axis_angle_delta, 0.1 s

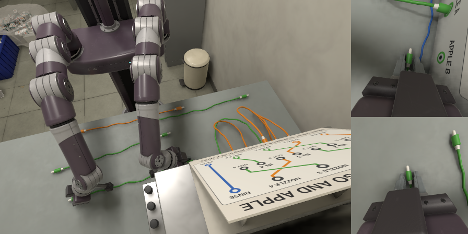R 601 -262 870, 3 -57 -82, -100 -4 0, 25. L 584 192 868, -2 57 -82, 100 3 0, 25. Base. Camera 781 115 1625, -48 9 -87, 25 97 -4

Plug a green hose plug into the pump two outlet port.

right position: 0.1 0.0 -0.1; rotation: 0.02 0.24 0.97 0.5
left position: -0.1 0.0 -0.5; rotation: -0.16 0.92 0.37 0.3; gripper: 2.7
